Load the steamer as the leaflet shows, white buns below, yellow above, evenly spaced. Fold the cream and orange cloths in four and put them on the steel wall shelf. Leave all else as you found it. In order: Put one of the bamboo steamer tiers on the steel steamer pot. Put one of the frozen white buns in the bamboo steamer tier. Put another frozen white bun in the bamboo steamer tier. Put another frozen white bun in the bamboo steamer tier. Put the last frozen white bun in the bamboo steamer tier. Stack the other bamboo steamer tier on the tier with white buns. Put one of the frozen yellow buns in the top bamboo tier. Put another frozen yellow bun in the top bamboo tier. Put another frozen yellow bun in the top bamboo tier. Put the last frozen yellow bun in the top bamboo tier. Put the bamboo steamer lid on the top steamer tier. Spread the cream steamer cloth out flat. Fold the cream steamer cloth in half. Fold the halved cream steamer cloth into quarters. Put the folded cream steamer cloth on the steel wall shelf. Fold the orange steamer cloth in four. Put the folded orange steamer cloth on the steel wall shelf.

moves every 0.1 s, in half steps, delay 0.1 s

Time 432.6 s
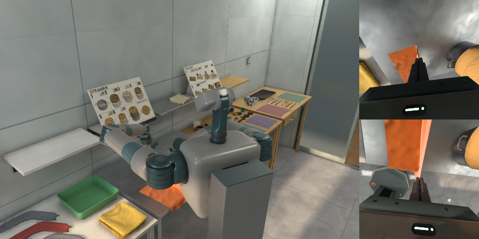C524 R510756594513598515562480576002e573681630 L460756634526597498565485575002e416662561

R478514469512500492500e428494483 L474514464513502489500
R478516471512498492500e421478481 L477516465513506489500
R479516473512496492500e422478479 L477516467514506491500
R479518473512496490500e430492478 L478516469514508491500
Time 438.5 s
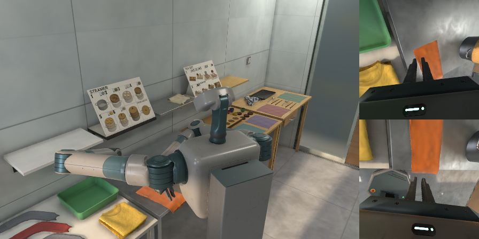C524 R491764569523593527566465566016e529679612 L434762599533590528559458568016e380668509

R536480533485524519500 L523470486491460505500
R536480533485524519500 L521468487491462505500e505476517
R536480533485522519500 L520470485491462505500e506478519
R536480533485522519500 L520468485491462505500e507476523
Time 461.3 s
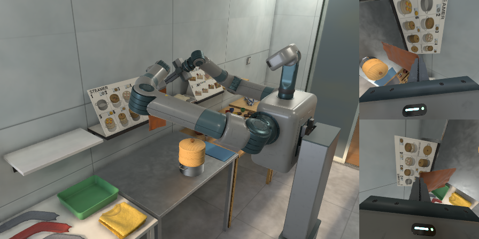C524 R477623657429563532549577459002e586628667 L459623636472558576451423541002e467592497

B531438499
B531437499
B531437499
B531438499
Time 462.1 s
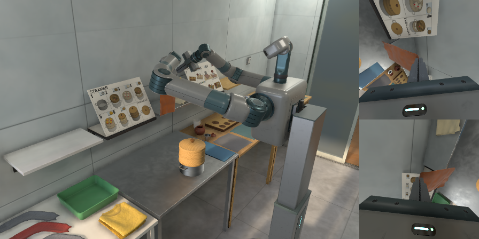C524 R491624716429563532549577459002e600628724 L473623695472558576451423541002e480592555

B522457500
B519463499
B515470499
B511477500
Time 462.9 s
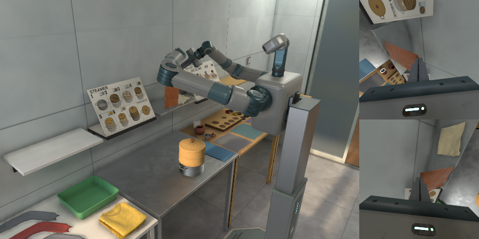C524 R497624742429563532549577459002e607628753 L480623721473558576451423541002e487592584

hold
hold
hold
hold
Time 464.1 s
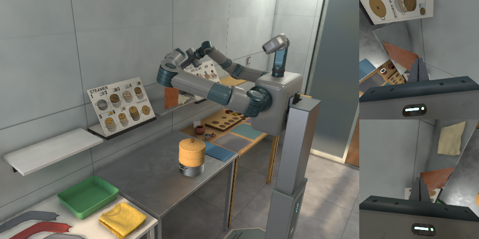C524 R497623741429563532549577459002e607628753 L479623720473558577451423541002e487592584

hold
hold
hold
hold
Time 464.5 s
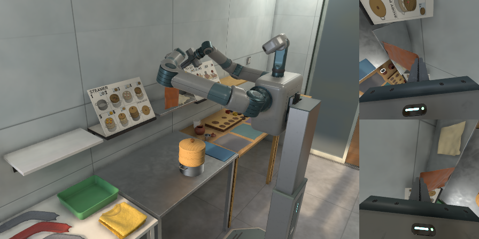C524 R497623741429563532549577459002e607628753 L479623720473558577451423541002e487592584

hold
hold
R495498504 L495500504
R484498509 L484502509
R469502516 L471508515500498500500
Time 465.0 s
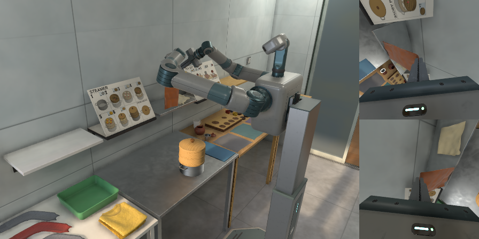C524 R497623741429563532549577459002e607628753 L479623720473558577451423541002e487592584

R462508520 L464514520
R461518523 L463522522
R465528522 L467530521
R469534522 L469534522
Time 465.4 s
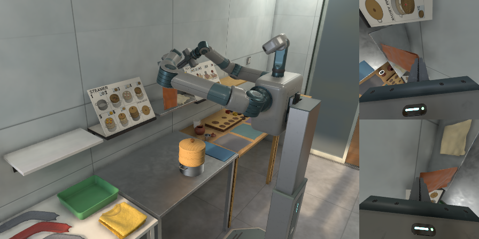C524 R490625745429563532550576459002e604628751 L473626724472558576451423541002e486594587

R473536521 L471534522
R473534521 L471536522
R472536524 L472536524
R470536524 L472536524e502522533
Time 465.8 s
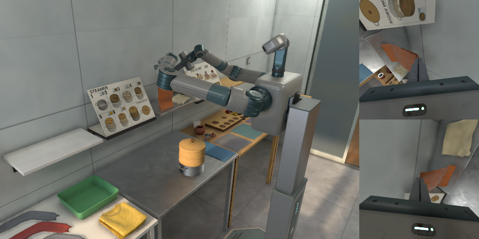C524 R484631749429563532549577459002e603631750 L467632728472558576451423541002e486599591

R470538524 L472536524
R472536524 L471534522
R472536524 L472534524
R472536524 L471534522
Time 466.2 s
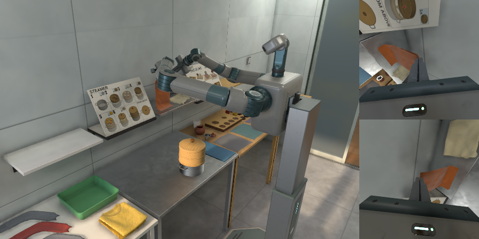C524 R478639754429563532549577459002e600635747 L461640733472558576451423541002e486604597

R472536524 L472534524
R472536524 L472534524
R472534524 L472536524
R472536524 L472536524
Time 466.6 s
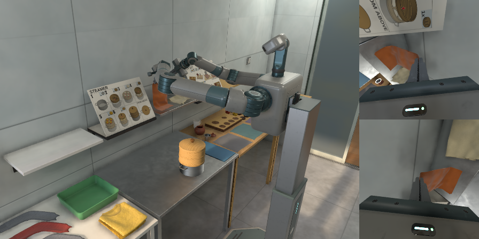C524 R473645758429563532549577459002e599637746 L456646737472559576451423541002e486607600

R474536523 L474536523
R474538523 L472536524
R474538525 L472536524
R472538524 L474536523
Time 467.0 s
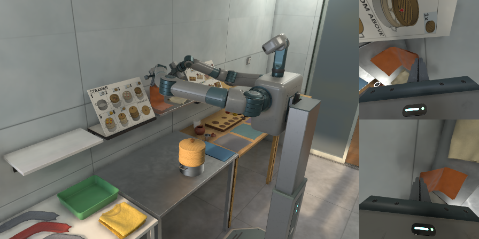C524 R467652762429563532549577459002e596638743 L450652741472559576451423541002e487612606

R474536523 L473536521
R475532520 L477532520
R479528519 L478528517
R483522514 L484522516
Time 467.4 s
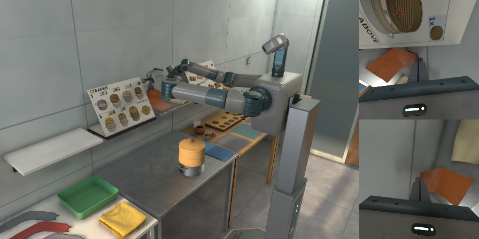C524 R462659767429563532549577459002e592640740 L445659746472558576451423541002e489618612

R491516511500500500500 L488516510
R495508506 L495508506
hold
hold
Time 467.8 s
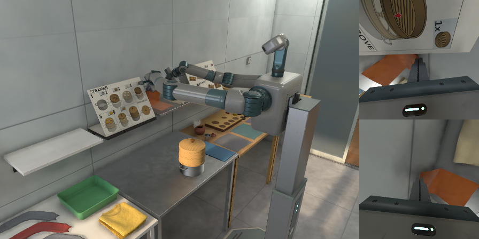C524 R459663769429563532550577459002e590640737 L442663748472558576451423541002e491621616

hold
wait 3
L506496498
L508496498
Re491494492 Le506496513
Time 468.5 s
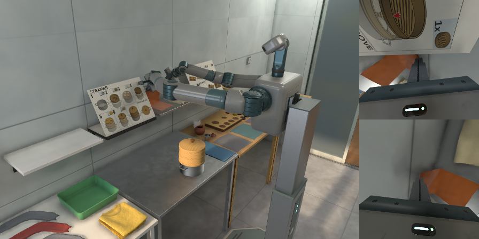C524 R459663769429563532549577459002e590640737 L442663748472558576451423541002e491621616

hold
hold
hold
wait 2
R510502493 L510502493
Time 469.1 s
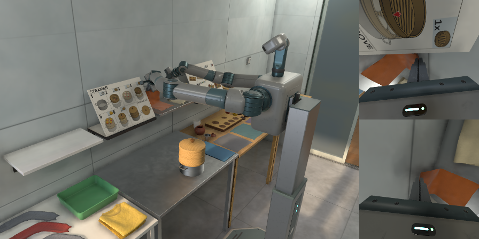C524 R459663769429563532549577459002e590639737 L442663748472558576451423541002e491620616

R517506488 L517506488
R524512482500498500500 L525512480498498501500
R529516478 L531516478497498499500
R533520477 L534518475
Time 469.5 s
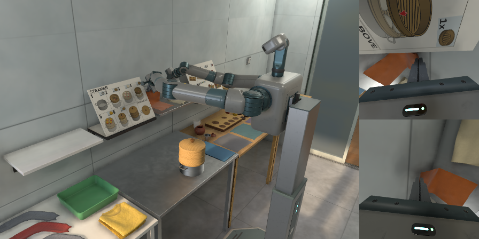C524 R461664768429563532549577459002e592642739 L443664747472558576451423541002e490619614

R533520477500498500500 L534518475
R531520478 L534520475500498500500
R531522478 L532522475
R531522478500498500500 L533524477
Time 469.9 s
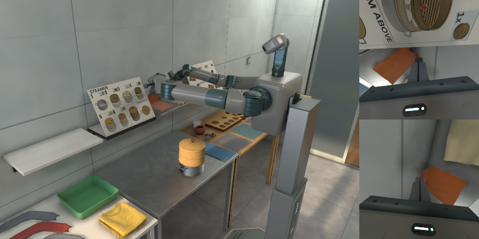C524 R466668764429563531550577460002e598648743 L449668742471559575450423540002e487620607

R531524478 L533524477499498498500
R529526480498496501500 L533526477
R529526478 L533526477
R527528481 L531526478500498500500
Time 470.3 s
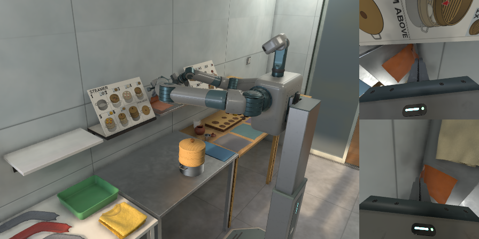C524 R471673760428563530550577460002e603653745 L454673739470559575449424540002e486622603

R527526479500498500500 L529526480
R527530481 L529528480500498500500
R526530483499496498500 L527530479
R526532483 L527530481500498500500e499518496
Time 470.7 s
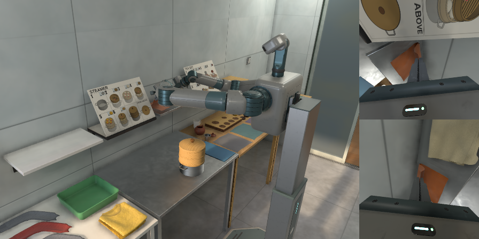C524 R475677757428562529550577461002e606657746 L458677736469559575449424539002e485625601

R524530482 L526532481
R522532483 L526534483
R522532485 L524534484
R520530485 L520530485
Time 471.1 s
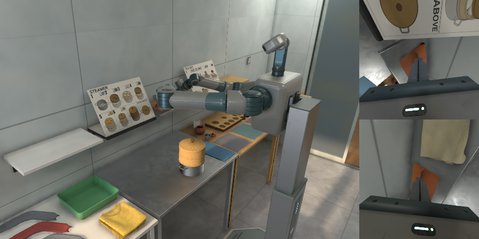C524 R479683754428563528552576461002e610661746 L462683732469559574448424539002e485628598

R517526486 L519528486500498500500
R513522489 L515520489
R512516490 L514516491
L508508493
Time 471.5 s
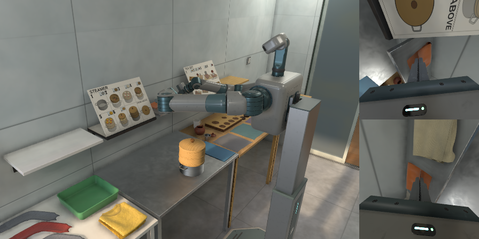C524 R481689752428563528552576461002e613664746 L465688730468559574448424538002e485633596

L505504496
L504500499
hold
hold
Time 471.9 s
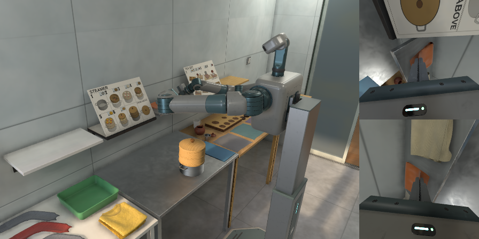C524 R482690752428563528552576461002e613665746 L466690730468559574448424538002e485634596

hold
R502498499501500502513 L504496499500500500513
hold
hold
hold
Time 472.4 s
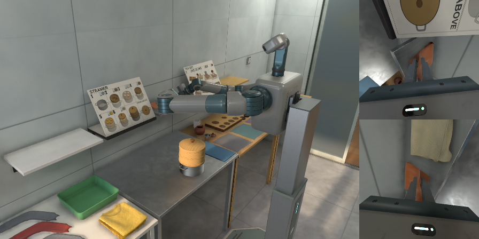C524 R482690752427563528551577461015e614666746 L466690730468559574448424538015e485634596

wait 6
L501500497
hold
hold
L502498499
hold
hold
R517494493 L510494486
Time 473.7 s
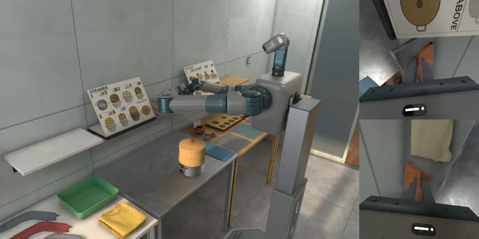C524 R482690752427563528551577461015e614666746 L466690730468559574448424538015e485634596

R531490486499500498500 L521490472
R549482476 L530482457
R560474471 L538474446
R564464469 L538466440
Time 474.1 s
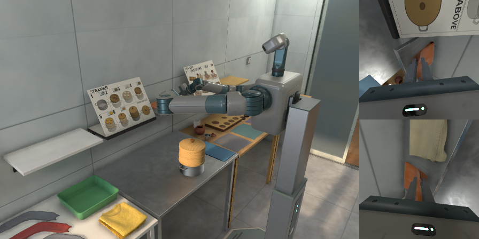C524 R486689750428563528552576461015e616666747 L468689726468559574448424538015e484634592

R565460473 L535462439
R566460475 L531460440
R567464479 L529462438e493472452
R572472482 L529470434
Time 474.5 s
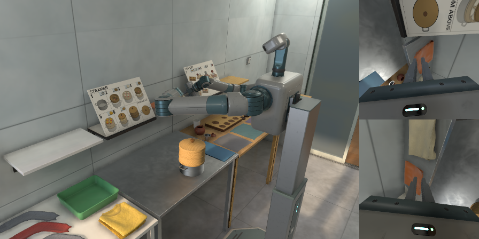C524 R497682745428563528551576461015e623666751 L474683716468559574448423538015e482632582

R575478485e546492525 L530478430
R580484487 L532484427
R580486489 L532486427
R580488489 L532488427
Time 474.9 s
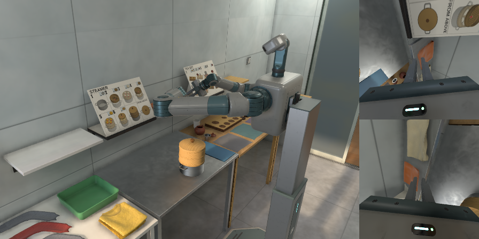C524 R510678742428563528551576461015e631665756 L479678704468559574448423538015e481628571

R579488490 L530488428
R579488490 L530488428
R579488490 L530486428
R578488488 L530486428
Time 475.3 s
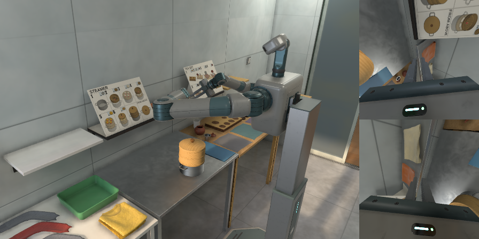C524 R523676740428563528552576461015e642664759 L484676691468559574448424538015e482628560

R580488487 L530486428
R580488489 L530486428e512486439
R579486490 L530488428
R573488492 L527488433
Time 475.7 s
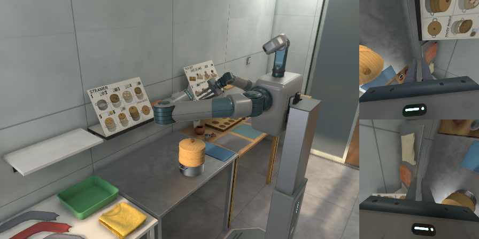C524 R539674738428563528551576461015e655663762 L489674677468559574448423538015e484626545

R565488492 L526490442
R552492492 L521492454
R538494494 L516494464
R524496497 L510496478
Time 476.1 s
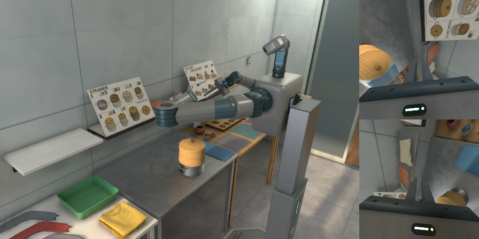C524 R548672737428563528552576461015e662662763 L492673667468559574448424538015e486626537

hold
hold
hold
R502498499502500499540 L502498499498500501540
